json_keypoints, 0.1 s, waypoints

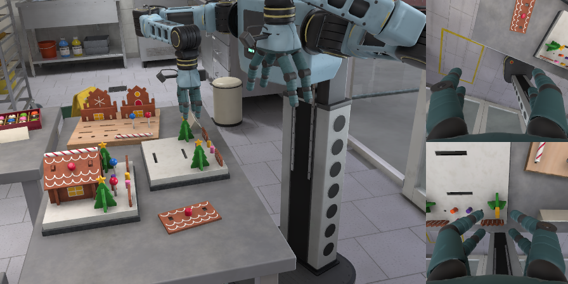R 318 -107 123, 1 -1 -100, -34 -94 1, 42, tips 18 -29 131, 19 29 131, -19 29 131, -19 -29 131. L 358 328 300, 0 0 -100, 0 -100 0, 112, tips 19 66 131, 19 -66 131, -19 -66 131, -19 66 131. Base. Camera 916 945 563, -49 -77 -41, -83 56 -4
{"right": {"points": [317.0, -105.1, 243.2, 328.9, -77.3, 123.0, 307.8, -135.9, 123.5], "thumb": [18.5, -29.2, 130.8], "index": [18.6, 29.3, 130.8], "middle": [-18.6, 28.6, 130.9], "ring": [-18.6, -29.1, 131.2]}, "left": {"points": [358.1, 327.9, 420.4, 358.1, 262.0, 300.4, 358.0, 393.7, 300.4], "thumb": [18.6, 66.1, 131.0], "index": [18.6, -66.1, 131.0], "middle": [-18.6, -66.1, 131.0], "ring": [-18.6, 66.1, 131.0]}, "base": [0.0, 0.0, 0.000]}

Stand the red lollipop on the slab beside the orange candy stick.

{"right": {"points": [317.1, -109.2, 273.1, 328.8, -81.4, 152.9, 307.6, -140.2, 153.4], "thumb": [18.4, -29.4, 131.5], "index": [18.6, 30.2, 130.6], "middle": [-18.6, 28.4, 131.1], "ring": [-18.6, -28.8, 131.3]}, "left": {"points": [357.9, 327.7, 420.5, 358.0, 261.9, 300.5, 357.9, 393.6, 300.6]}, "base": [0.0, 0.1, 0.000]}
